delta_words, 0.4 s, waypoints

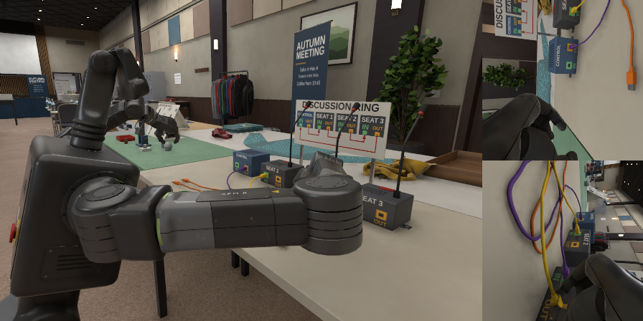R 235 321 834, 52 69 51, -64 -8 77, 4, tips 15 32 124, 18 57 126, 7 45 62, -10 43 55, -22 42 50. L -304 204 1150, -12 75 66, -98 0 -18, 19, tips 15 -23 124, 16 -71 125, 6 -43 74, -10 -40 66, -22 -39 60. Base. Camera 365, 0 24 97, 100 0 0

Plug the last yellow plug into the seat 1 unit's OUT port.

R right 7 away 7 tipaway 0 close 4t503513496i501486495m500500501r500500500l501500500 L down 1 close 1t500500500i500500500m500500499r500500499l501499499 B500500500
